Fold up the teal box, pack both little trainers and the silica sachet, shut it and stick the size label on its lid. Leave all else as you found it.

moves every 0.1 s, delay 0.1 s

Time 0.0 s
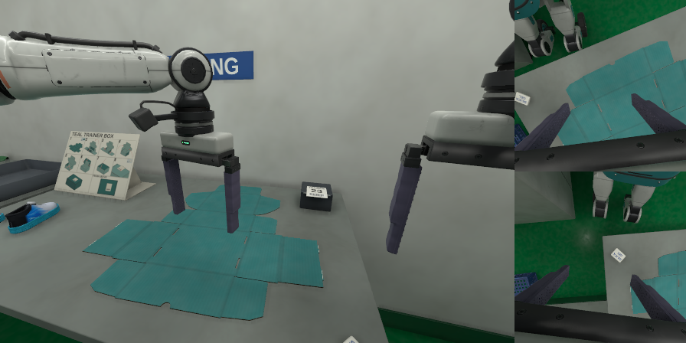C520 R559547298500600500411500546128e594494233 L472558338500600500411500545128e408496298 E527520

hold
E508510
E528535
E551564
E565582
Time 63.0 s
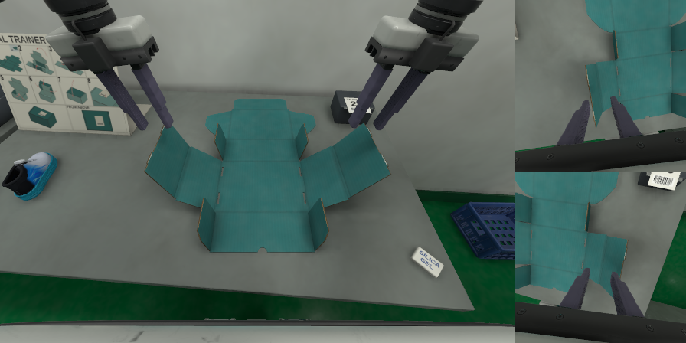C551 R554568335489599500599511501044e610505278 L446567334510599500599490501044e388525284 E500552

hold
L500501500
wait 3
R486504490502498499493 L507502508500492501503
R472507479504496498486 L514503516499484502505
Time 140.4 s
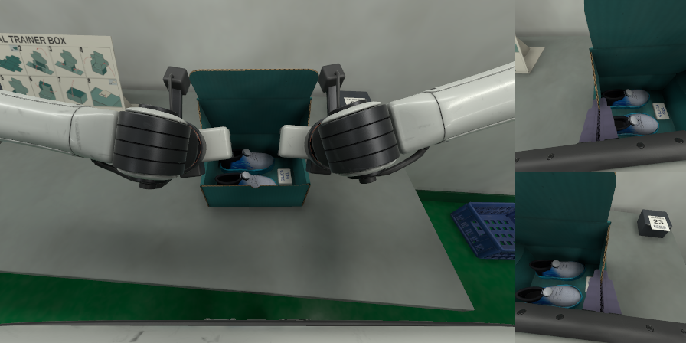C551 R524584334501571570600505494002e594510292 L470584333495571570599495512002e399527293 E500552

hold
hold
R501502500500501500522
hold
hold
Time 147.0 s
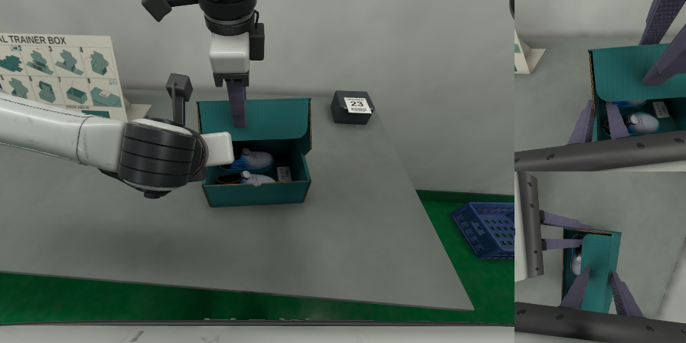C551 R489565339500598522498478598043e559503298 L470584333494571571599495513024e400527294 E500552

hold
L500492494500499500500
L502478483499498500500
L494472479495498500504
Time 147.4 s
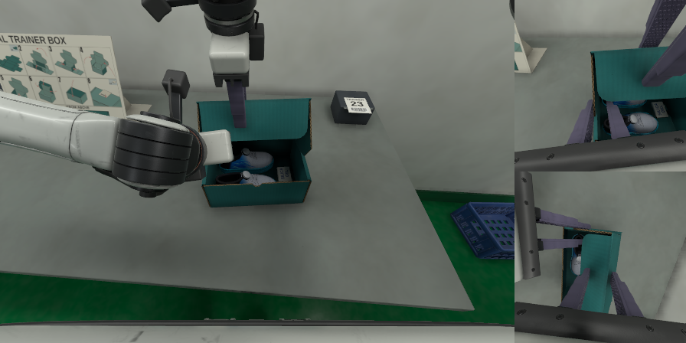C551 R489565339500598522498478598043e559503298 L470582331494571570599495514024e400527293 E500552

L478475483488500500500e474481480
L463479489482503500510
L455482491478504500500
L452483492476505500506
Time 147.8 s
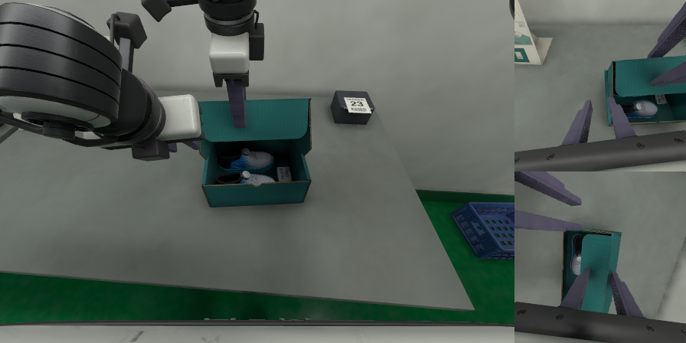C551 R489565339500598522498478598043e559503298 L457570323495586551599498512034e385520281 E500552

L452483492476505500500
R500506498503499500500 L463486494482504500500
R500513494510496501500 L483493497491502500500
R501519489515496501500
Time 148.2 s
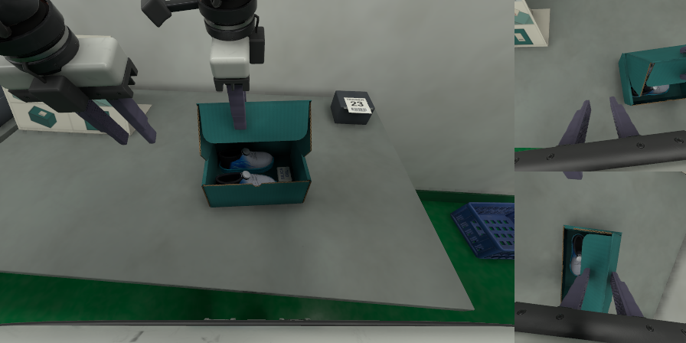C551 R489566339500597526497474597043e560503298 L442564321499596528600499507040e377521272 E500552

R501521486516498501500
R501523486516499501500
R501524487516500501500
R501525489516500500503
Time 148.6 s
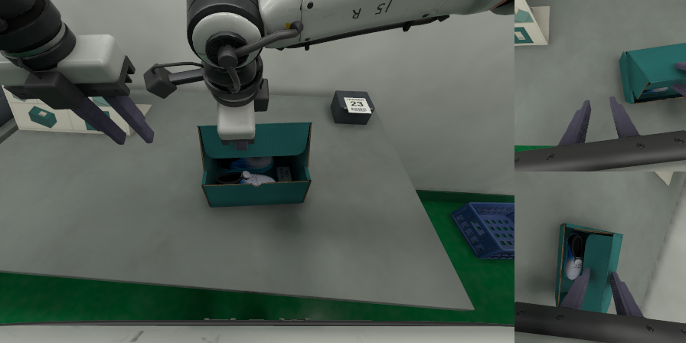C551 R490575332496586552495448585043e565501297 L442564321499596527600500507040e377520272 E500552

R501525491515500500500
R501525493514500500500e480502502
R501525495514500500500
R501519496507500500506
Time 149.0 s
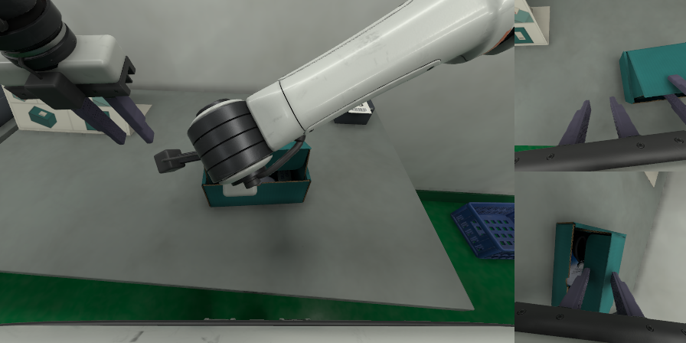C551 R490584328496574568495432573047e560501297 L442564321498596527600500507040e377520272 E500552

R501510495494500500500
R501505495485500499511
R501504493481500499500
R500505491481500499511
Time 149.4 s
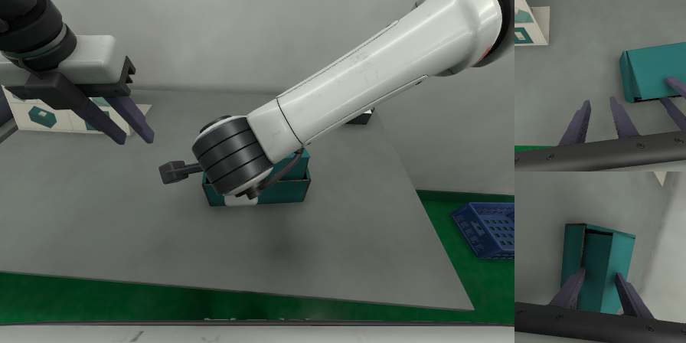C551 R490588325496580560495440580063e559503298 L442564321498596527600500507040e377520272 E500552

R500507490481500499500
R500507491482500499500
R500510492483500499500
R500512494485500499500
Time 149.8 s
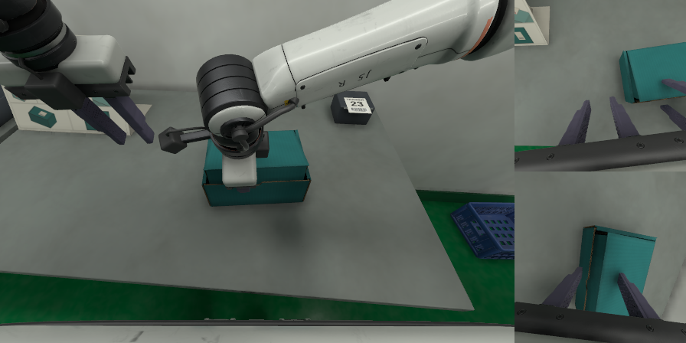C551 R490591322498593536494464593074e564506299 L442564321498596527600500507040e377520272 E500552

R500513496488500499500
R500514498492500500500
R500515499
R500512500
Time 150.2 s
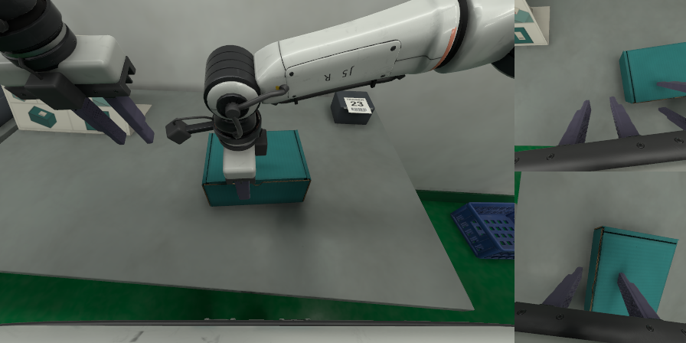C551 R490596320498598521494479598074e564512301 L442564321498596527600500507040e377520272 E500552

R500506500
hold
hold
R503480502e504486495 L496504496499501500503
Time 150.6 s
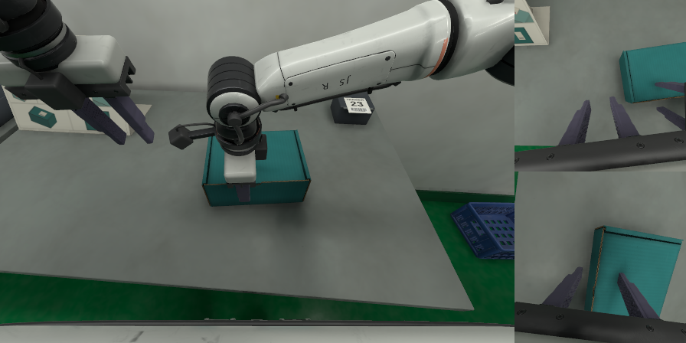C551 R490598320498598522494478597074e564513302 L442564321498596527600500507040e377520272 E500552

R509460506501500500494e511477491 L493507491498501500507
R522460517505501500500 L493507489497501500500
R537475527507501500488 L494506489497501500510
R546484534508502500500 L494507490
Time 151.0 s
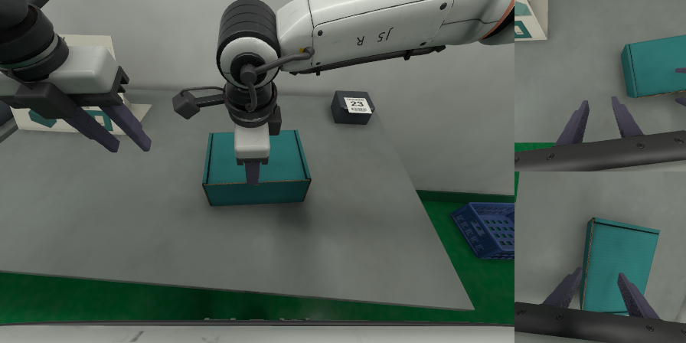C551 R497585325498596526495474596074e570506299 L439567317499597524600500505050e375522270 E500552

R548486536509502500485 L493507490498500500503
R548486536510502500500 L492507489497501500500
R549486536510502500494 L492508489497501500500
R549486536510503499500e535500482 L493508490497501500500
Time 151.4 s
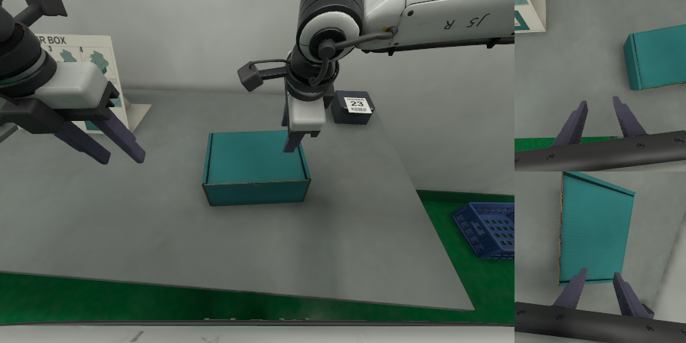C551 R518578341498592539498461592049e588506293 L436570312499598521600500504053e372524266 E500552

R548488535510503499495e531502482 L493507490497501500505
R548495535510502500500e530508483 L493507490497500500500
R547504534510502500496 L493507490497500500500
R547513534510502499500 L493507489497501500500
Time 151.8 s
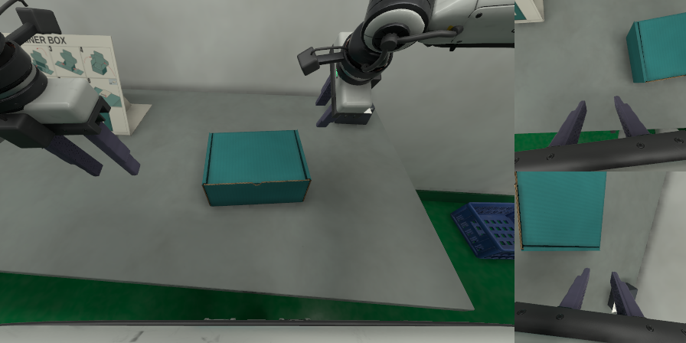C551 R539575356500585552501448585040e603508285 L433573308500599517600500504058e370526262 E500552

R546519534510502499500 L492508489497501500500
R546521533510502500500 L492507490498501500500
R547521533510502500500 L493507490498501500503
R547520533510502499500e513517491 L493507490497501500500
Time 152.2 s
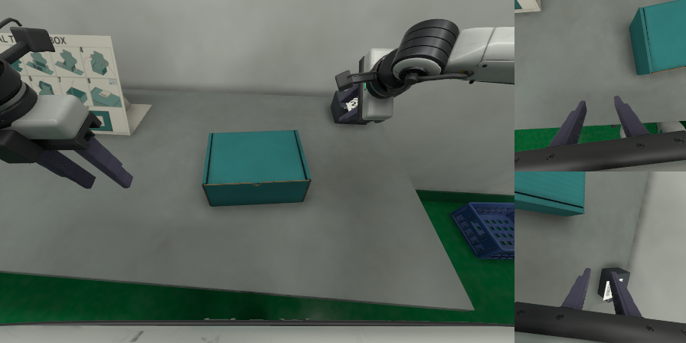C551 R562584373502575566503434575040e615519279 L430577303500599513600499502058e367528256 E500552

R546520533510502499500e509515494 L493507490497501500500
R545520533510502499500 L493507489497500501500
R543519530509502500500 L494507490498500501503
R527512519506502500500 L496504494
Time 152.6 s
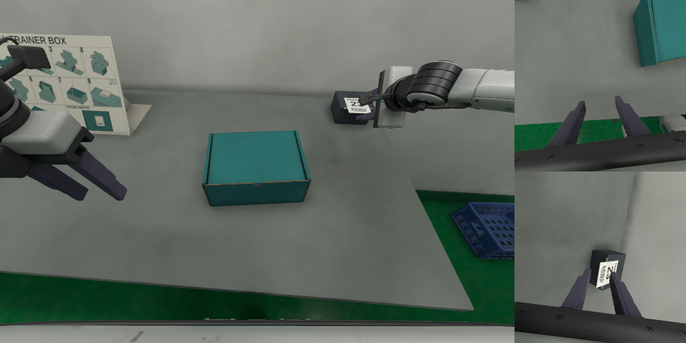C551 R580592386505567574504425567040e618524277 L427580298500600509600500501061e366529253 E500552

L498501498499500500500
R499498501
hold
hold
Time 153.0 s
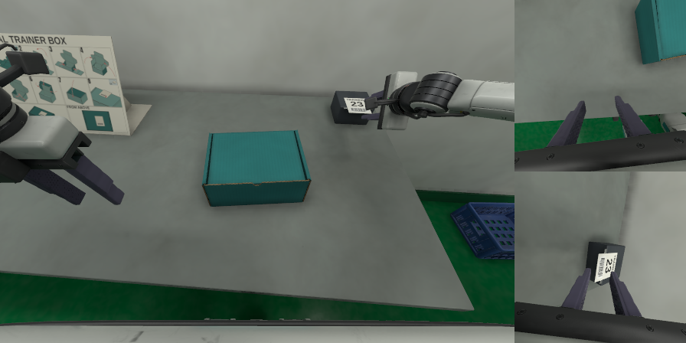C551 R584594389506564577505423564040e619528277 L426580298500600508600500501061e365530251 E500552

hold
hold
R501513506499499500500
R503525513499499500493
R503522516
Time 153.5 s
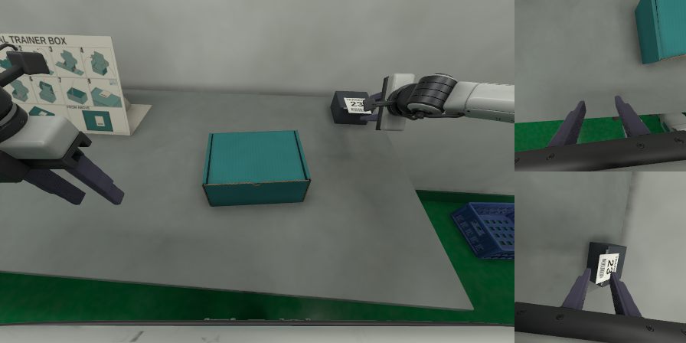C551 R585597391505565576504424564040e618528278 L426580298500600508600500501061e365530252 E500552

R501510516500500500486
R501504516
R502503514
R501502509
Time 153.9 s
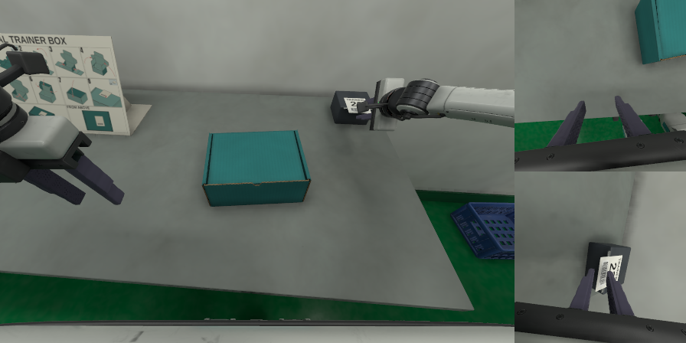C551 R585602398505565576504424565026e613532283 L426580298500600508600500501061e365530252 E500552

hold
hold
R500500499501500500474
hold
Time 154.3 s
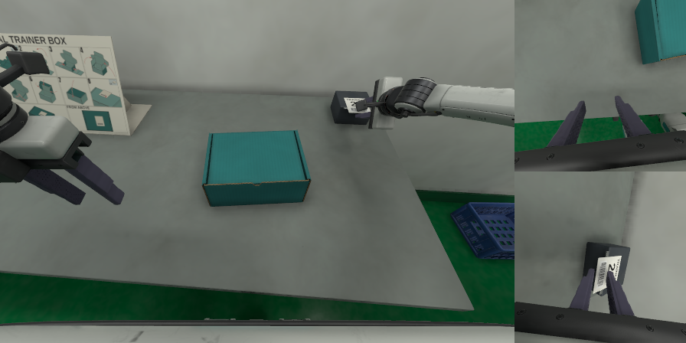C551 R585602400505564576504424564026e612532285 L426580298500600508600500501061e365530252 E500552

R500500500
hold
hold
hold
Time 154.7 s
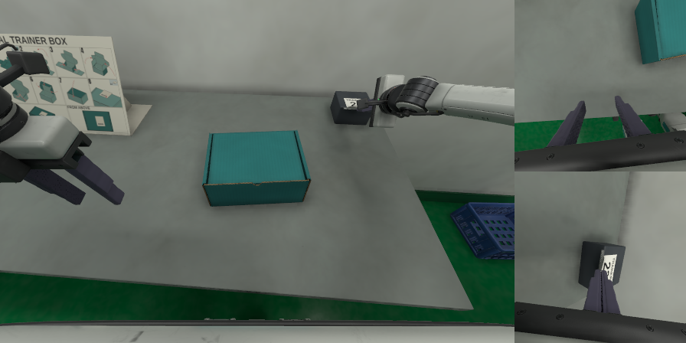C551 R586600400505562578504422562000e612532284 L426580298500600509600500501061e365530252 E500552

hold
hold
L521498516503505499485
L542496531506509499470
